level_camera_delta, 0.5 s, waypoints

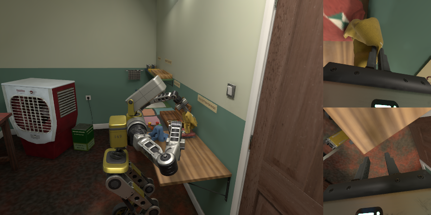R 98 658 1042, 1 100 0, 99 -1 -14, 38. L 251 577 1678, 62 77 15, 75 -64 18, 6. Base. Camera 1570, 1 31 95, 100 -3 0

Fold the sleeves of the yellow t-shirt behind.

R500500500 L531500456499502501499 B500500500
